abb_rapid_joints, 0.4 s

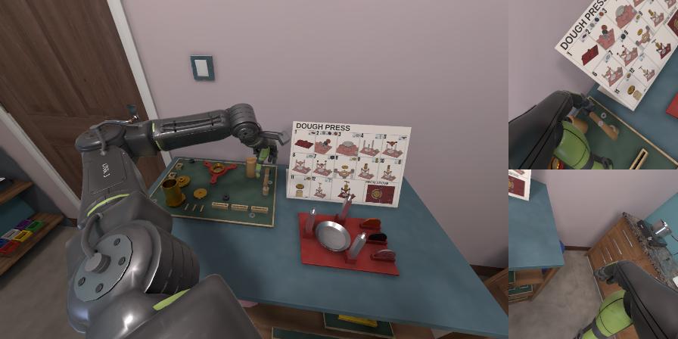R joints 61 69 -35 127 -111 95 -133, 423 -294 251, 0 0 -100, 100 0 0, 96, tips 15 -12 123, 21 106 124, 4 106 125, -13 107 122, -28 104 102. L joints 110 90 -104 118 65 -71 52, 429 440 186, -1 -1 -100, -94 -35 1, 79, tips 15 0 124, 24 -94 125, 6 -94 125, -10 -40 67, -22 -39 60. Torso joints 413. Base. Head 51 38. Camera 76 68 575, 50 61 -62, 77 -63 0
T_ROB_R: MoveAbsJ [60.9,68.9,-34.5,127.4,-110.6,94.6,-133.0], vmax, fine, tool0;
T_ROB_R: g_MoveTo 96.0;
T_ROB_R: Set_thumb [15.0,-12.0,123.1];
T_ROB_R: Set_index [21.1,105.6,124.2];
T_ROB_R: Set_middle [4.0,106.3,125.3];
T_ROB_R: Set_ring [-12.5,106.7,121.6];
T_ROB_R: Set_little [-28.1,104.4,102.2];
T_ROB_L: MoveAbsJ [110.2,90.3,-104.0,117.8,65.1,-71.2,51.5], vmax, fine, tool0;
T_ROB_L: g_MoveTo 78.6;
T_ROB_L: Set_thumb [15.0,0.0,124.4];
T_ROB_L: Set_index [23.9,-93.5,125.2];
T_ROB_L: Set_middle [6.5,-93.7,125.3];
T_ROB_L: Set_ring [-9.9,-40.1,66.5];
T_ROB_L: Set_little [-21.6,-39.1,59.9];
Set_torso [413.3];
Set_base [0.0,0.0,0.0];
Set_head [50.8,38.1];

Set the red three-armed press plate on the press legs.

T_ROB_R: MoveAbsJ [61.0,68.8,-34.5,127.3,-110.6,94.8,-133.0], vmax, fine, tool0;
T_ROB_L: MoveAbsJ [115.1,98.6,-108.3,103.3,76.3,-61.9,19.3], vmax, fine, tool0;
T_ROB_L: g_MoveTo 79.0;
T_ROB_L: Set_thumb [15.1,0.3,124.4];
T_ROB_L: Set_index [23.9,-93.6,125.1];
T_ROB_L: Set_ring [-10.0,-40.1,66.0];
T_ROB_L: Set_little [-21.3,-39.3,59.2];
Set_base [-0.2,0.1,0.0];
